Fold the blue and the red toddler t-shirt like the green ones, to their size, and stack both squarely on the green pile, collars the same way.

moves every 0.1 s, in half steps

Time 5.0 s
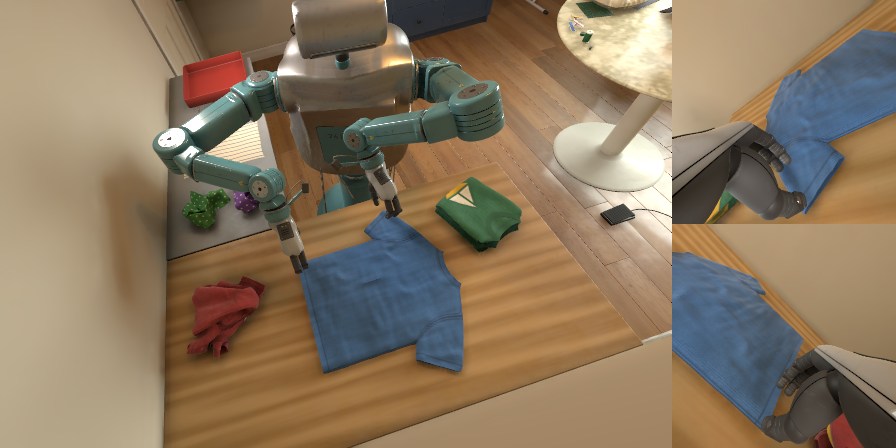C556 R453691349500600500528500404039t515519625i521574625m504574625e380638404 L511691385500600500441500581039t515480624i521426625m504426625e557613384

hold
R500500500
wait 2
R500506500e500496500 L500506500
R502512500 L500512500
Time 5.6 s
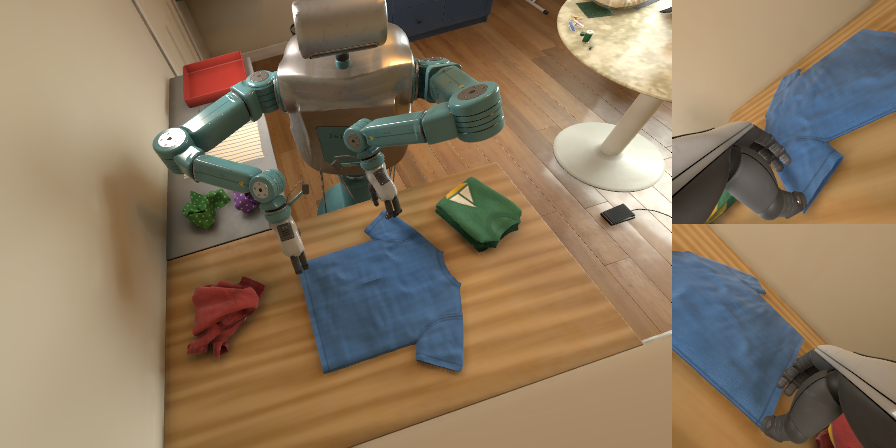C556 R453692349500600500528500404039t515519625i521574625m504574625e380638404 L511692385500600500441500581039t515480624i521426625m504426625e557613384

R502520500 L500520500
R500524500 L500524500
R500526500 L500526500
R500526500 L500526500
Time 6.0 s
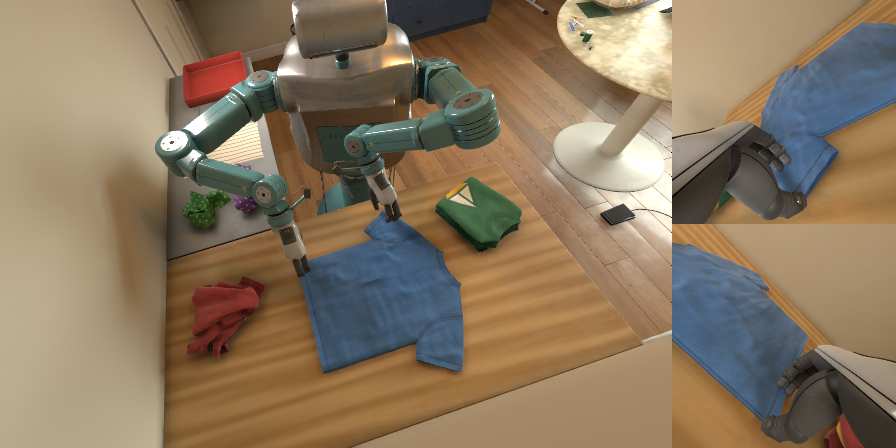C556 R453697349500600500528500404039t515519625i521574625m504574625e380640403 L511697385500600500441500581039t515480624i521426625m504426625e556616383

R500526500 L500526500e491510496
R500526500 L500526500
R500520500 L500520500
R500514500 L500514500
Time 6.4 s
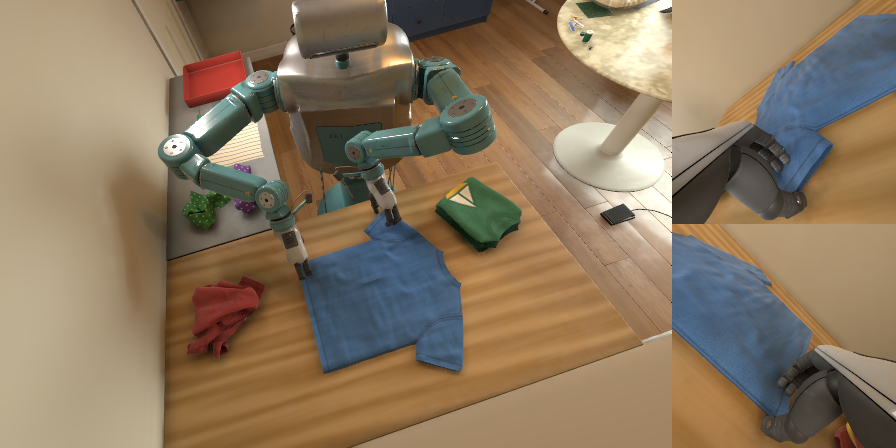C556 R453701349500600500528500404039t515519625i521574625m504573625e380643403 L511702385500600500441500581039t515480624i521426625m504426625e554619382

R500508500 L500506500
hold
Rm500501501
L500504500m500499501
Rt500504500i500498501m500499501 Lt500497500i500502500m500502501
Rt500506500i500496500m500496500 Lt500495500i500504500m500504500
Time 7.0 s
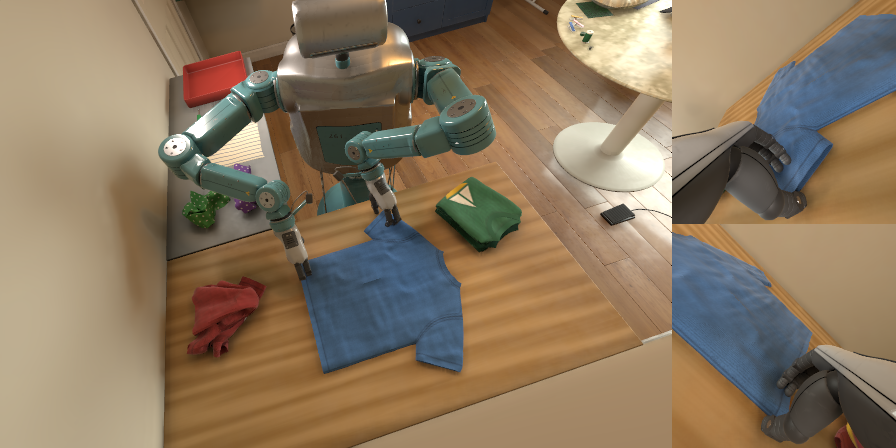C556 R453702348500600499528499404038t515520625i521573625m504573625e380643403 L511702385500600499441501581038t515480624i521427625m504427625e554619382

Ri500495500m500495500 Lt500495500m500505500
Rt500505500i500494500m500495500 Lt500495500i500504500m500505500
Rt500505500i500495500m500496500 Lt500496500i500504500m500504500
R500506502502500500500i500495500m500496500 Lt500496500i500504500m500504500
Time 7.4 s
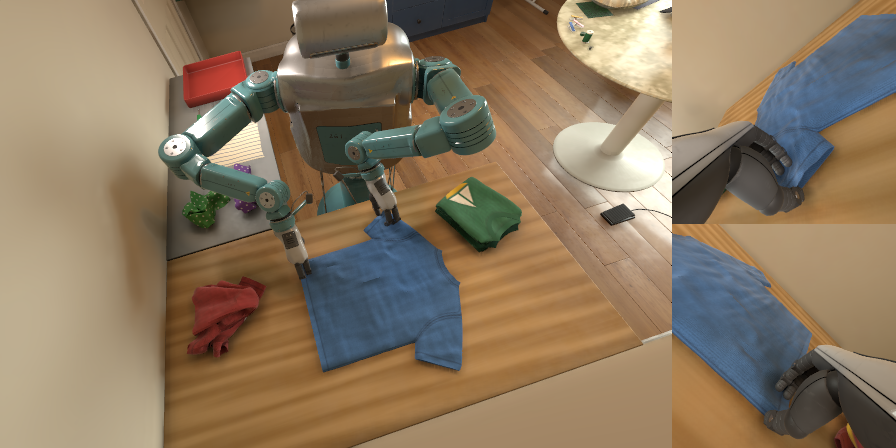C556 R454701348500600499528499404026t515527625i521568626m504567625e380643403 L511702385500600499441501581027t515474624i521431625m504432625e554619382

Rt500504500i500494500m500496500 Lt500496500i500504500m500504500
Rt500504500i500494500m500496501 Lt500496500i500504500m500504500
Rt500504500i500494500m500496501 Lt500496500i500504500m500504500
Rt500505500i500493500m500495500 Lt500496500i500504500m500504500
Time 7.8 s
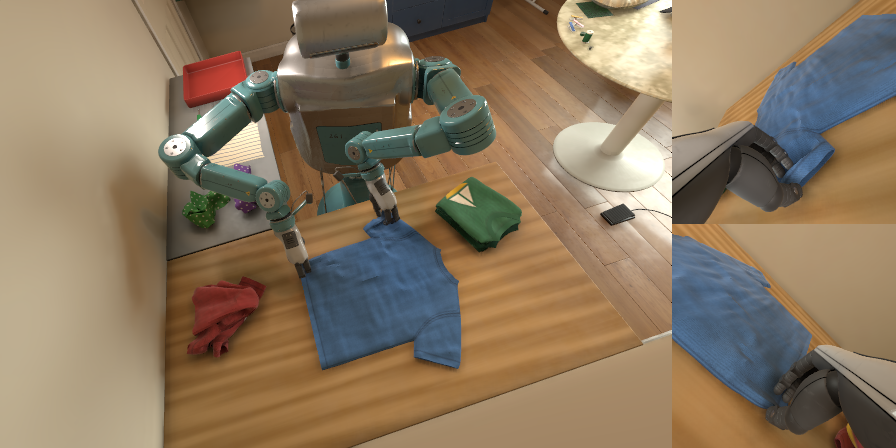C556 R454701348500600499528499404015t515532625i521562626m504562626e380643403 L511702385500600499441501581018t515469624i521435625m504437625e554619382

Rt500505500i500493500m500494500 Lt500496500i500504500m500504501
Rt500505500i500493500m500495500 Lt500496500i500504500m500504501
Rt500505500i500492499m500495500 Lt500495500i500504500m500504500
Rt500505500i500492499m500494500 Lt500495500i500504500m500505500
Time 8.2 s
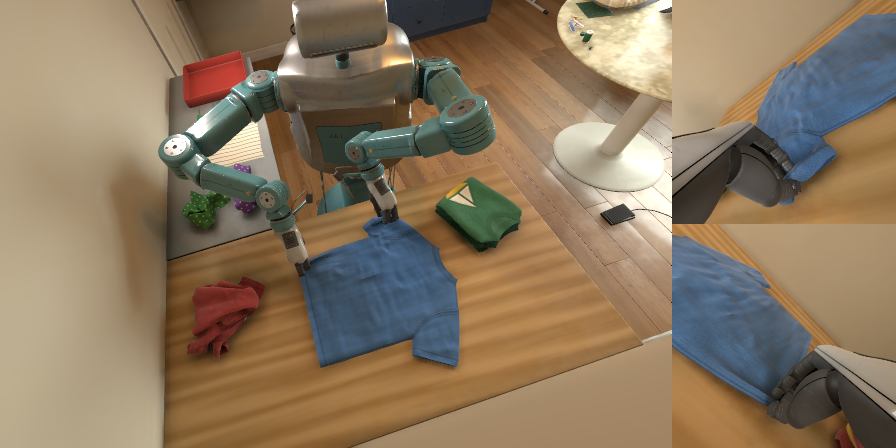C556 R454701348500600499528499404004t516537625i521555626m504556626e380643403 L511702385500600499441500581008t515465625i521440625m504442625e554619382

Rt500506500i500492499m500494500 Lt500495500i500504500m500505500
Rt500508499i500497499m500494499 Lt500495500i500504500m500504500
Rt500504499m500494499 Lt499495500i500505500m500505500
R498508501t500511496i499492497m500497498 Lt499493499i500505500
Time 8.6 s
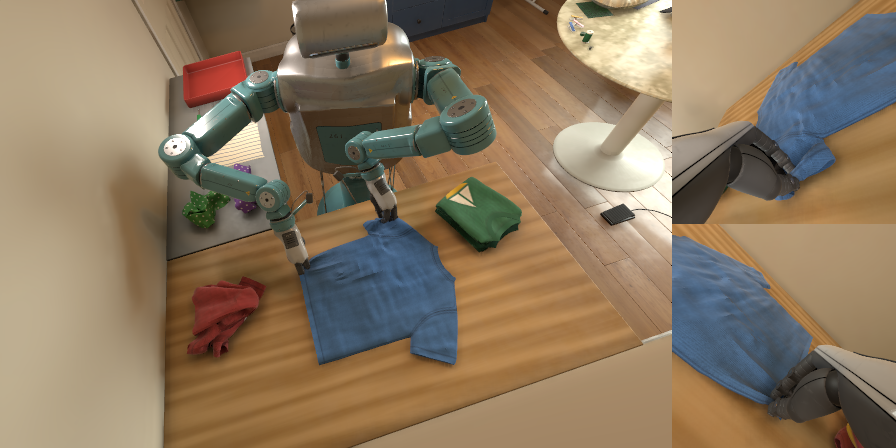C556 R454701348500600499528499404000t515538626i521553626m504551626e380643403 L511702385500600499441500581001t516461625i521444626m504446625e554619382

Rt502526489i498481493m501493496 Li500506500m500505500
Rt505539480i497473487m501489493 Lt500497499i500507499m500500499
Rt505542476i497471484m501487492 Lt501488496i500507497m500504498
Rm501488493 Lt502472488i499516492m500509495
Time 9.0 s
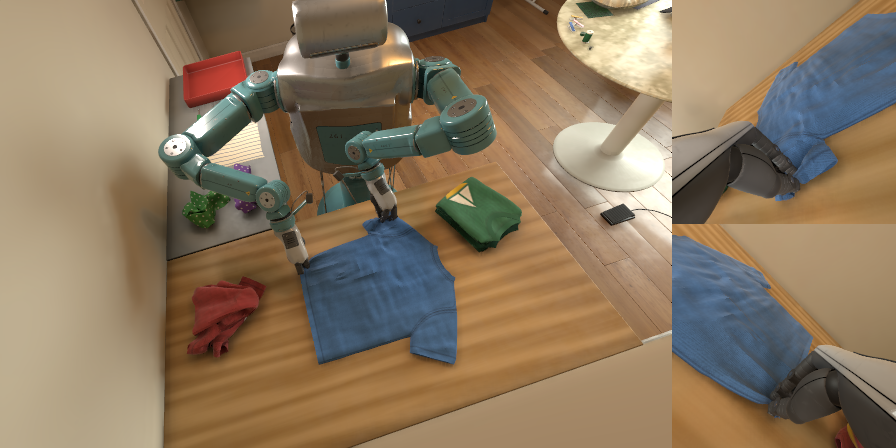C556 R454701348500600499528499404000t516539625i521552626m504547623e380643403 L511702385500600499441500581000t515462626i521447626m504447625e554619382

Rt505542476 Lt505459479i498525486m501514493
L500506500t505457476i496527485m501514492
Lm502513493
Lm502513493
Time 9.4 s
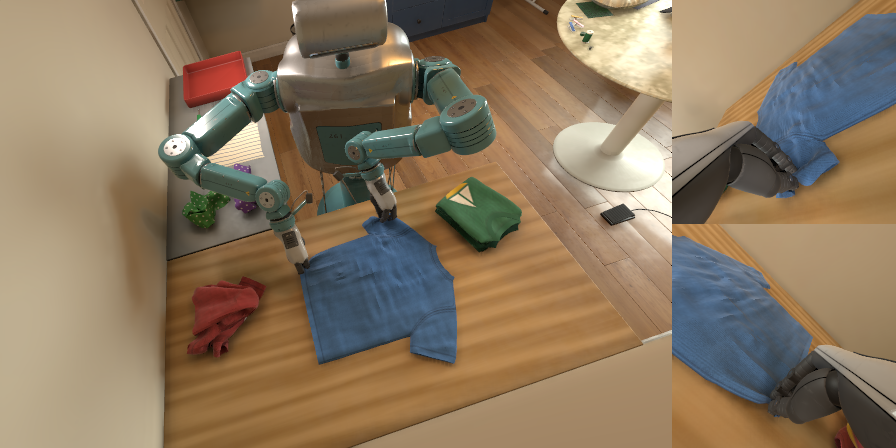C556 R454701348500600499528499404000t516539625i522552626m505547623e380643403 L511702385500600499441500581000t516459625i522447626m506449625e554619382

hold
hold
hold
hold
R498502500504500501500 L502494499504502501500
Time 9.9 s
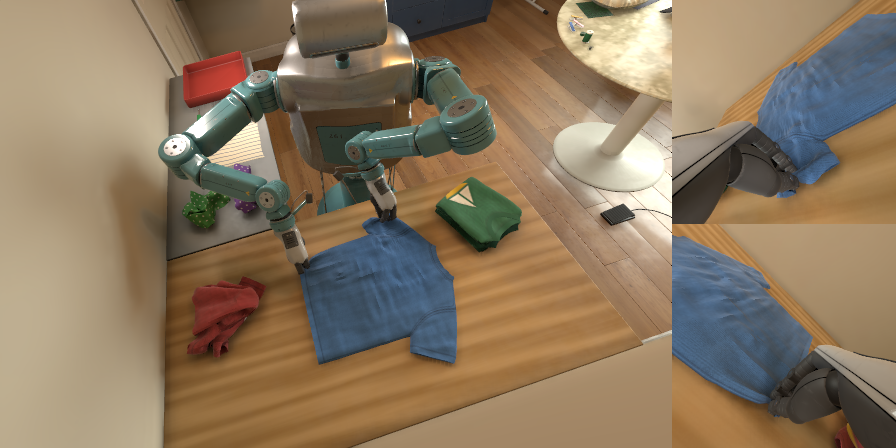C556 R454701348500600500528500404000t516539625i522552626m505547623e380643403 L511701385500600500441500581000t516459625i522447626m506449625e554619382

R499496498508500502500 L503480495506504501500
R501488496511500505500 L503466488507508504500
R501482494513500505500 L504456484509510506500
R502482492513500505500 L507454481509512506500
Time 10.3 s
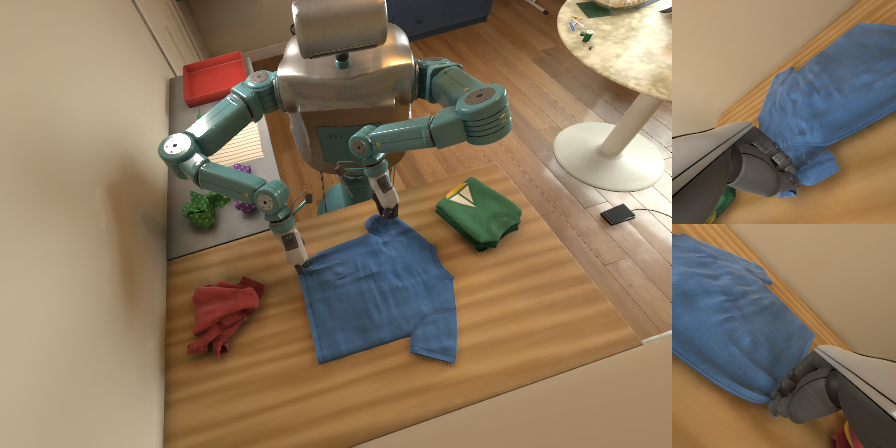C556 R454699348497600508528508404000t516539625i522552626m505547623e382641401 L512694382496600505446493584000t516459625i522447626m506448625e562615384

R502484490514500503500 L510456476511512507500
R503486488516500504500e523480483 L512460468511512507500
R505488487515500506500e525480481 L512464462511512507500
R505490487515500506500e527486482 L512470460511512507500
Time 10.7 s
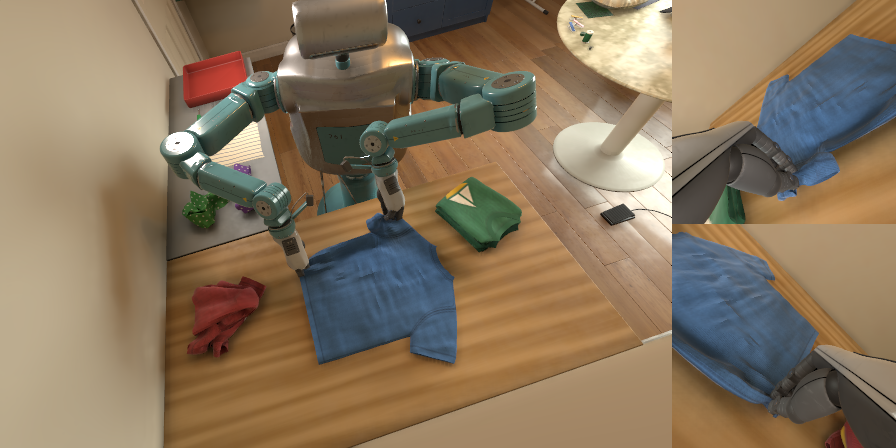C556 R454696346495598517527518406000t516540625i522552626m505547623e387637398 L513687377493599513453485587000t516459625i522447626m506448625e574612388

R503492486517500504500e527490484 L512474460511514507500
R505492487517500504500 L514478458513516505500
R506494485517500506500 L515484454515516506500
R506496485519500507500 L514488450515516506500
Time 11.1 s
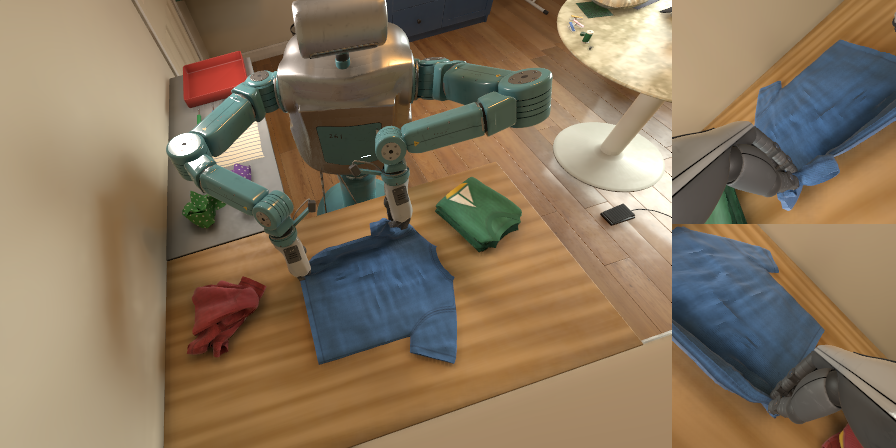C556 R455694343491594531526533409000t516540625i522552626m505547623e393635394 L516681367491596525465473590000t516459625i522447626m506448625e582613391

R504496484517500504500t504541477 L514488450513516505500e519508507
R503498486514500503500 L512492460511512505500e511504505
R502500490509500504500 L509496471507508504500
Ri496470484 L506500485
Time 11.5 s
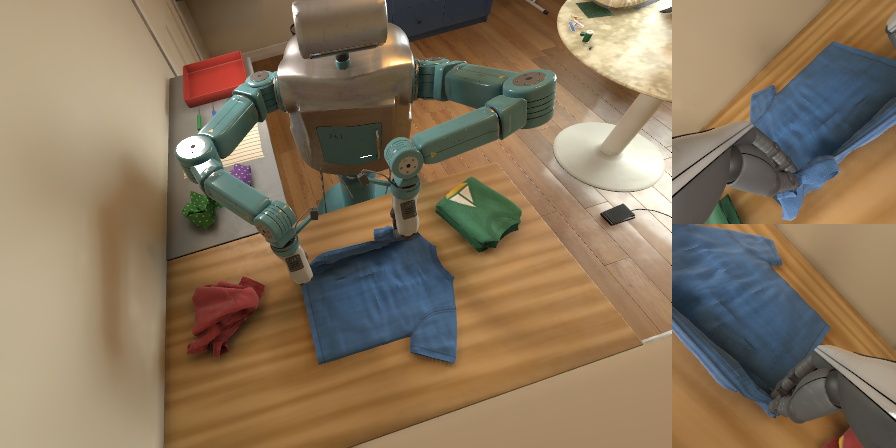C556 R456694341488591540525542413000t517540625i522553626m505546623e399635391 L519680359490594533473466590000t516459625i522447626m506448625e585615392

R500500498502500500500 L501500494500502500500
hold
hold
hold
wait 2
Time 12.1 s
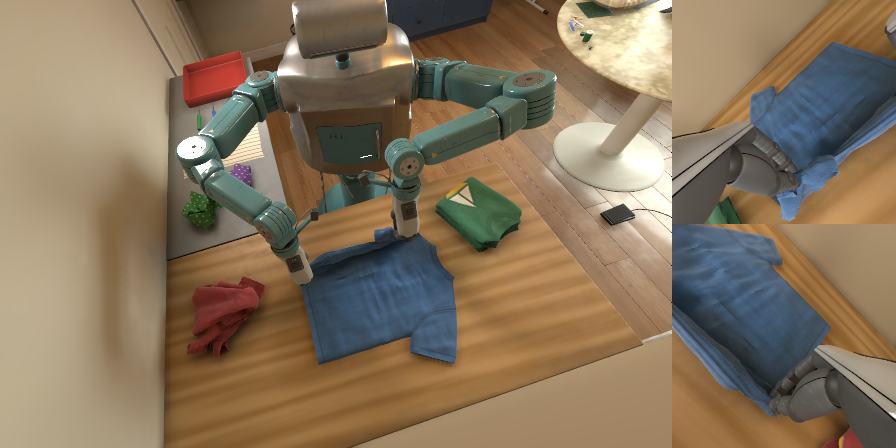C556 R456694341488591541525542413000t517542625i522553627m505545622e400635391 L519680359490594533474466590000t516459625i522447626m506448625e585615392

hold
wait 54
R500500498502500500500 L502502490504504501500
R501500494504500501500 L507504479508508502500
R503502488506500501500 L511508466512510503500
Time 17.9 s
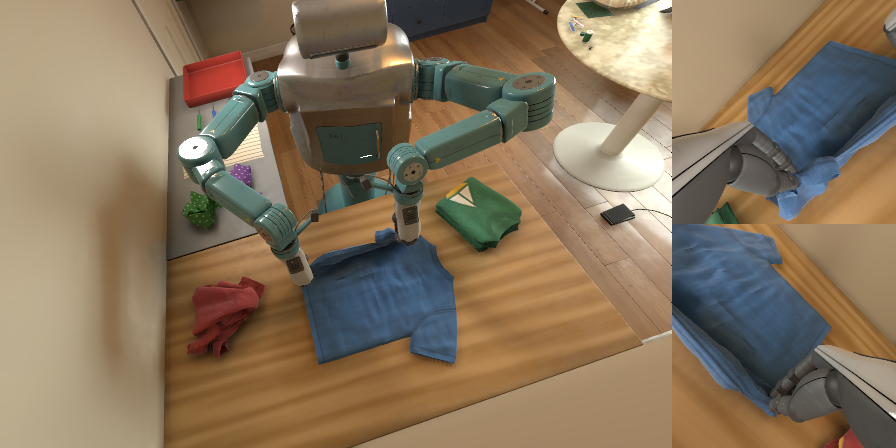C556 R456694340488590542525544414000t517542625i522553627m505545622e401635390 L519680356491593537477462590000t516459625i522447626m506448625e585616391

R503502486507500504500 L512510458512512503500
R503504488509500504500 L511514455514514503500
R503504488508500502500 L512516458514514503500
R503504486508500502500 L512518462514514501500
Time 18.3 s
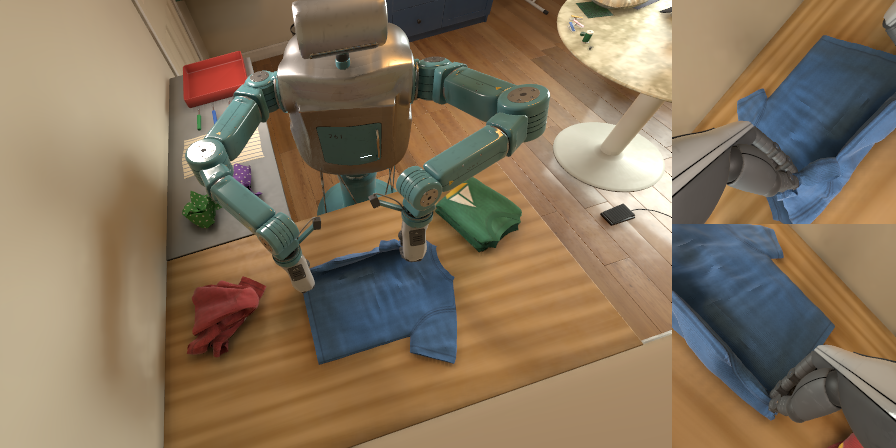C556 R456694338486587548524549417000t517542625i522553627m505545622e406636388 L522683347493588547487453587000t516459625i522447626m506448625e583621389

R505504487508500502500 L511520464512514501500
R505506487507500504500 L509524465512514503500
R503506488507500504500 L509528465512512503500
R503508488508500502500 L508532467510512500500
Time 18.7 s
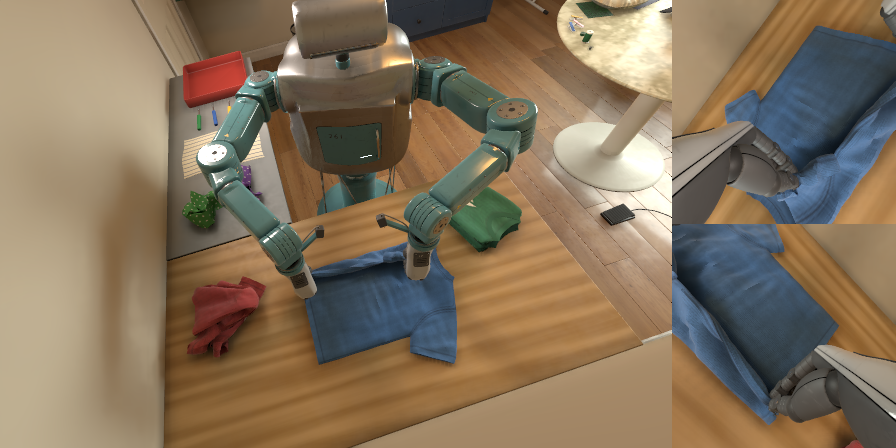C556 R457695335485584553523555420000t517542625i522553627m505545622e413637386 L524688340497583555496445583000t516459625i522447626m506448625e578626385

R503510488508500502500 L508536469510512500500
R505512489508500502500 L509538473512510501500
R505512489507500504500 L508538477513508499500
R502510492507500504500 L504530483511506499500
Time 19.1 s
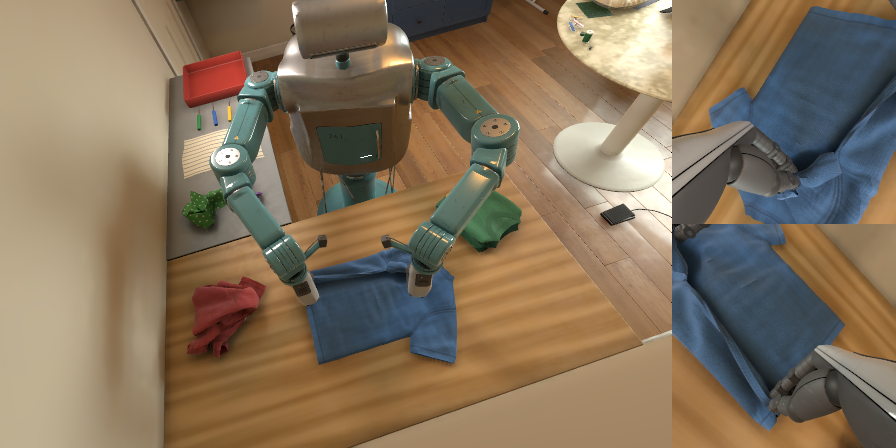C556 R458697333483580558522560423000t517542625i522554627m505545622e420639385 L526696335501578563502437578000t516459625i522447626m506448625e571633382

R501508496 L500522490506504499500
R500504498502500500500 L501512496
L500504498
hold
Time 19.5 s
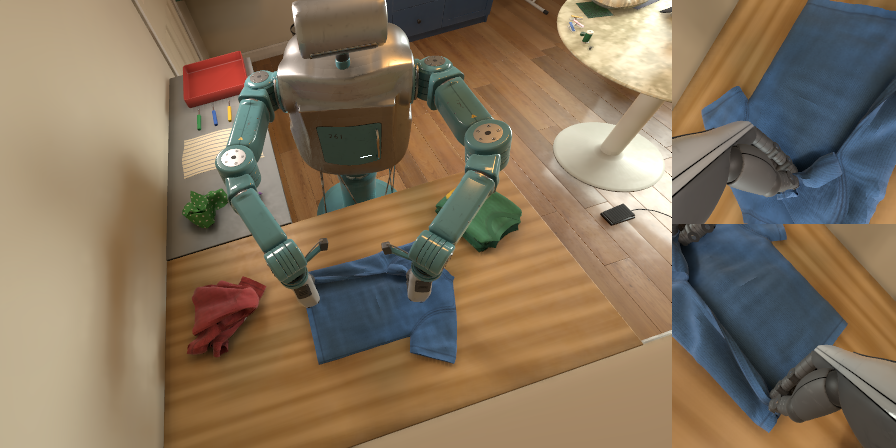C556 R458698333483579559522561424000t517542625i522554627m505545622e424640384 L526698334502577564502436577000t516459625i522447626m506448625e568635381

L500500500500500500500
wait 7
L500498498t504460477i497526486
R500498498t502528486i497479490m500499498 Lt503471485i498517491m499507495
Rt500504496i499500498m499512501 L500496498t500495496i499500498m499494499
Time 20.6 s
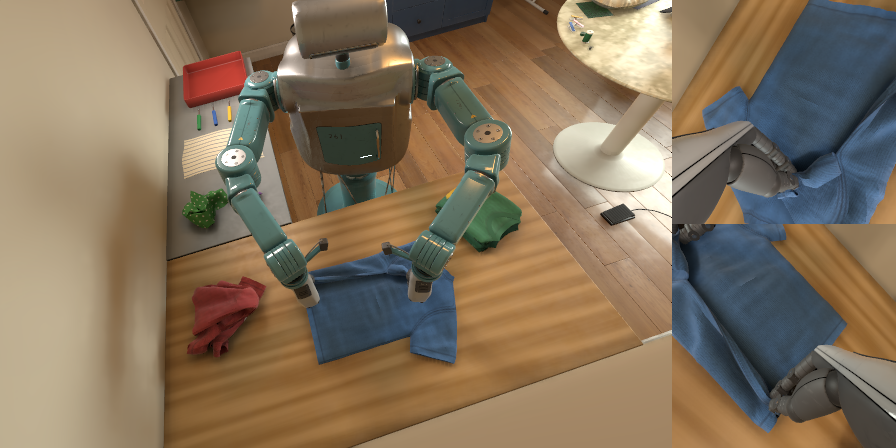C556 R458698333483579559522561424000t517542624i522555627m505546622e424640384 L526698334502577564502436577000t515458625i519446626m505448625e567635381

R502496499t499487500i499510499m499520503 Lt500513499i501488500m499486500
R500496498t499483500i499513498m500521503 L500498498t500516500i503487500m500485501
R501498496t499483501i499513499m500514502 L500498498t500517501i502488500m500489501
R501498496t499493501i500506500m500505501 L500498498t500507500i500495500m500496500
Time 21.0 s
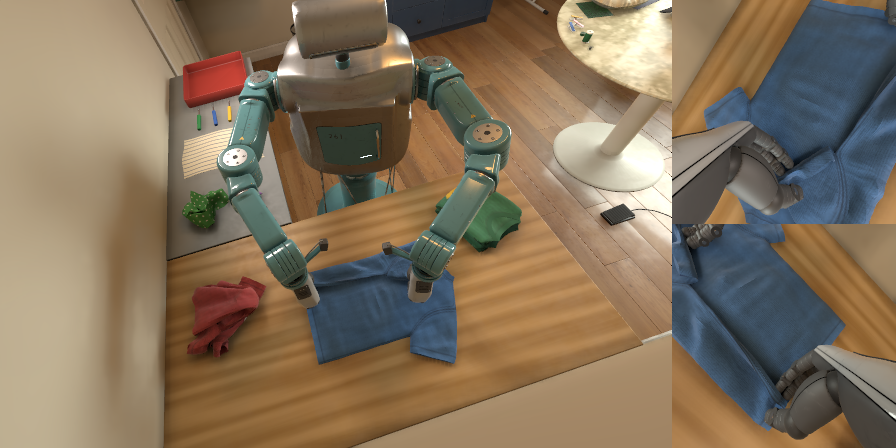C556 R458697332483579559522561424026t515526624i521568625m504568625e425640384 L526697334502577564502436577026t515474624i522433625m504433625e567635381

Ri500501500m500500501 L500498498i500499500
Rt500501500i500498500m500499500 Lt500499500i499501500m500501500
hold
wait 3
R502498492494500499500 L499498489496498499500e494490501
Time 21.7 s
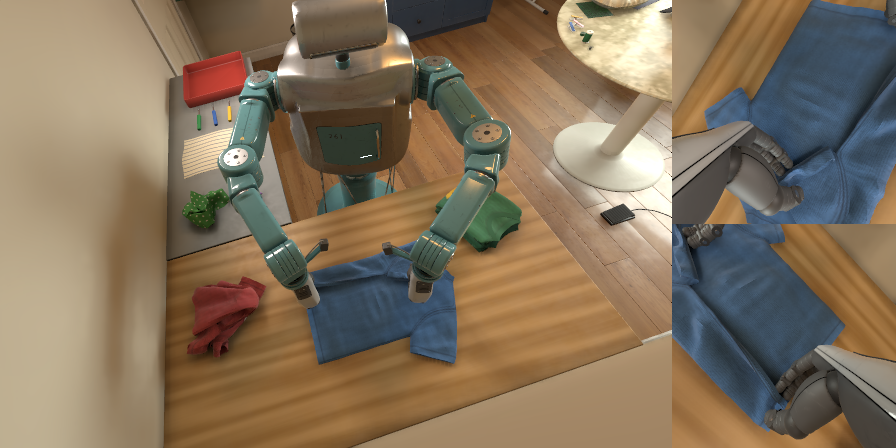C556 R458697332483579559522561424025t515527624i521566625m504567625e425640384 L526697333502577564502436577025t515473624i521433625m504433625e567635381

R506496485489500495500 L498496481492498500500
R507494479483500494500 L500490473485496501500
R506492475477500492500 L501488469480496499500
R506486477475500492500 L502482474478494499500
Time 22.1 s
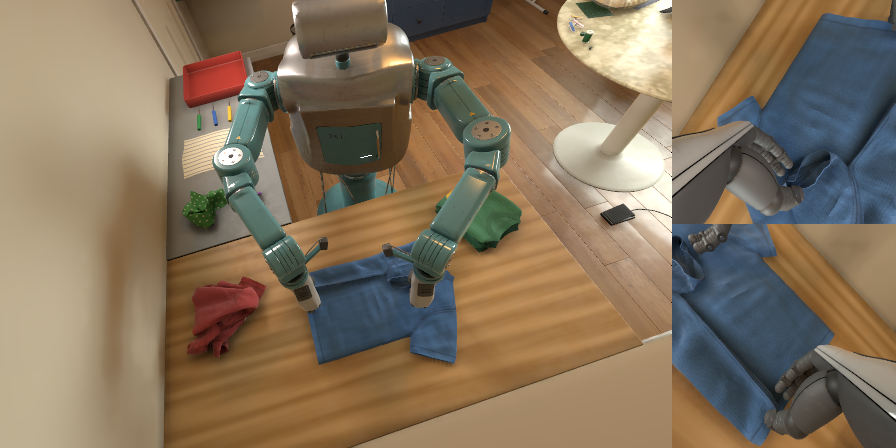C556 R460696327486586549524551417025t515527624i521566625m504567625e421639385 L526696328501583556500444583025t515473624i521433625m504433625e567633381

R505482481477500492500 L505480481477494501500
R506476483477500492500e468480506 L506476485475494500500
R506470485477500494500 L508470485473494500500
R503460488477500492500 L505464489474494498500
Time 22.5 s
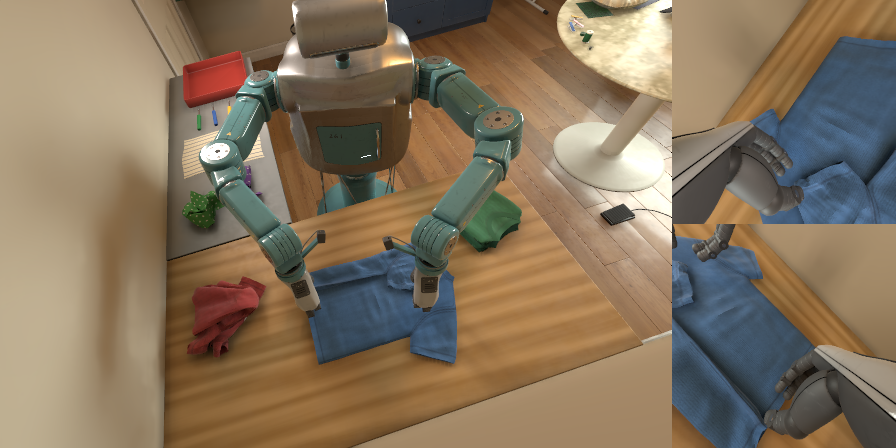C556 R461693323490593535526537411025t515527624i521566625m504567625e414635386 L527691324499590543497457590025t515473624i521433625m504433625e573628383

R502458490479500493500 L504462493476494498500
R502462492483500494500 L501468496482496500500
R501472496486500497500 L502476499488498499500
R500486500 L500488500494498501500
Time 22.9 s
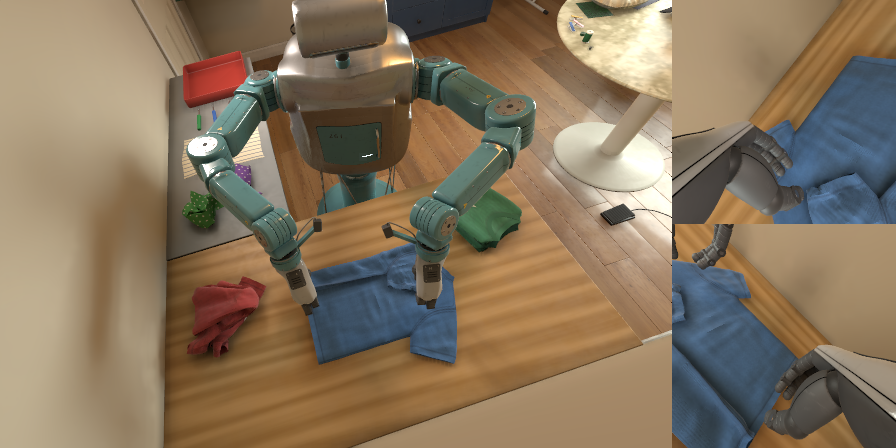C556 R461684321494598521528521406025t515527624i521566625m504567625e408632388 L527684322498596527493473596025t515473624i521433625m504433625e577624386

L500496500
L500500500500500500500
hold
B501500501
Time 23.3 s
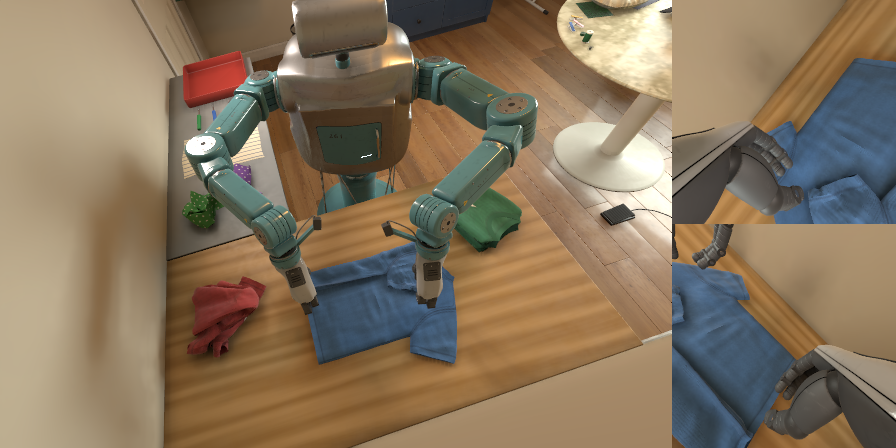C556 R461683321494598520528521406025t515527624i521566625m504567625e408632388 L527684322498597526493474596025t515473624i521433625m504433625e578623386

B510501507
B525502518
B538503528
B545503533
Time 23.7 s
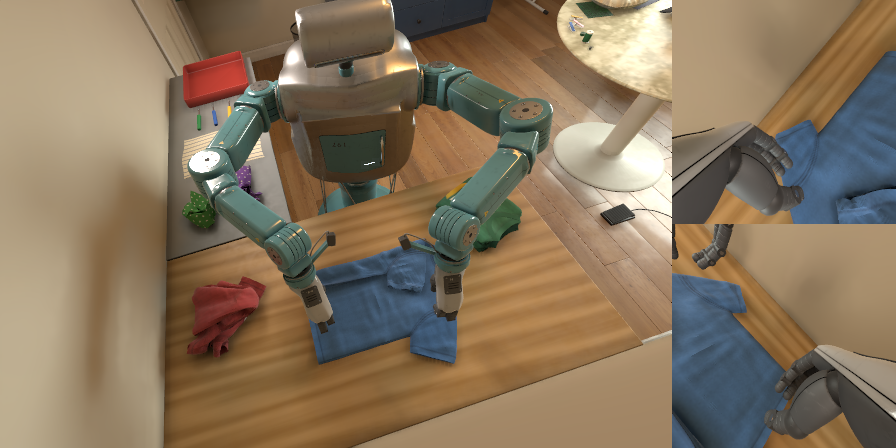C556 R472684307493598520533521408025t515527624i521566625m504567625e413632374 L538684312496597526487474596025t515473624i521433625m504433625e583623381

B543503532
B533502524
B517501512
hold
